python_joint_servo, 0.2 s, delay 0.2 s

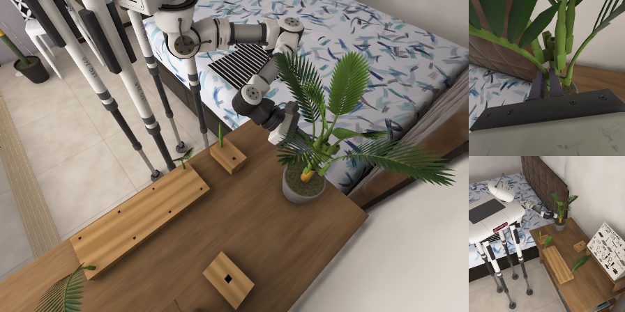R joints -47 85 93 138 -20 -98 -94, 741 -95 254, 90 12 -43, 15 -99 4, 11. Torso joints 674. Base. Camera 719 -505 754, -25 46 -85, 86 50 2
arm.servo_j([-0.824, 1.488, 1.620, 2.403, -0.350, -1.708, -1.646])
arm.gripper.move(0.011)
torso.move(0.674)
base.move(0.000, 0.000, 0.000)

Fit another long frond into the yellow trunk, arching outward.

arm.servo_j([-0.806, 1.504, 1.608, 2.368, -0.434, -1.705, -1.623])
arm.gripper.move(0.000)
torso.move(0.671)
